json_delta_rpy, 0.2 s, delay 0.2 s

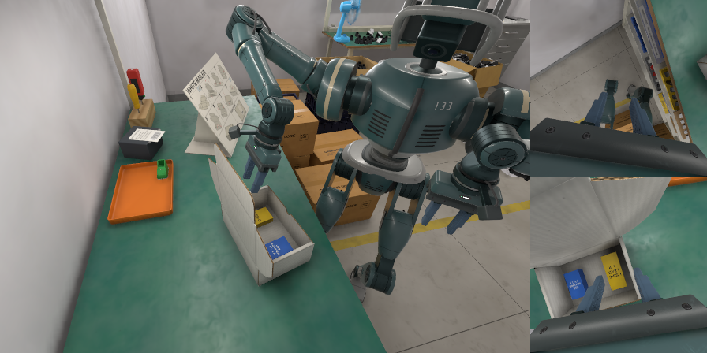R 384 -327 147, 26 -20 -94, -66 -75 -3, 52. L 341 124 184, -1 0 -100, 0 -100 0, 40. Base. Camera 846 -71 632, -68 -32 -66, -45 89 3

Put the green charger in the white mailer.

{"right": {"position": {"x": -22.2, "y": -26.8, "z": 0.0}, "rotation": {"roll": 1.2, "pitch": 0.3, "yaw": -10.1}}}
